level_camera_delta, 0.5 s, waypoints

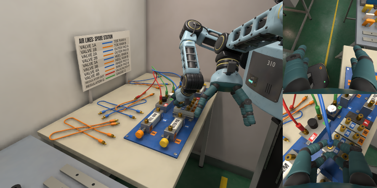R 194 407 810, -5 75 66, 100 0 8, 7, tips 19 -11 129, 19 13 130, -19 4 130, -19 -5 130. L 219 252 413, -22 77 -60, -94 0 35, 112, tips 19 66 131, 19 -66 131, -19 -66 131, -19 66 131. Base. Camera 495, -1 40 92, 100 2 0

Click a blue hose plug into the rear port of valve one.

R501510498507500501493t500529480i500457465m500458460r500541460 L500500499 B500500500
